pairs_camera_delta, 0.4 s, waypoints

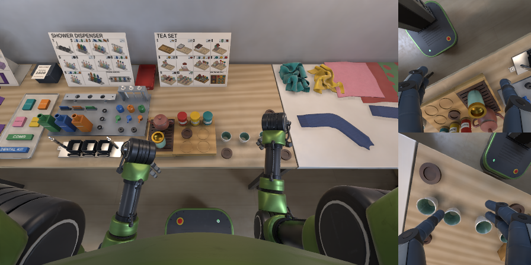R 327 43 865, -1 47 88, -88 41 -23, 74, tips 0 -46 146, 12 45 147, -12 45 147. L -232 125 757, 0 47 88, -82 -50 26, 126, tips 0 75 145, 12 -74 146, -12 -74 146. Base. Head 0 62. Camera 1694, 0 -47 -88

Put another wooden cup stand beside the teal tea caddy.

R: position x=+108 y=+34 z=+15 rotation rx=+0.1 ry=+0.5 rz=-0.2 grip=+1 thumb thumb_x=+0 thumb_y=+0 thumb_z=+0 index index_x=+0 index_y=+0 index_z=+0 middle middle_x=+0 middle_y=+0 middle_z=+1 | L: rotation rx=-0.1 ry=+0.0 rz=+0.0 thumb thumb_x=+0 thumb_y=+1 thumb_z=+0 index index_x=+0 index_y=+0 index_z=+0 middle middle_x=+0 middle_y=+0 middle_z=+0 | base forward=+0 left=+0 turn_left=+0.0 | head pan=-0.1 tilt=-0.1
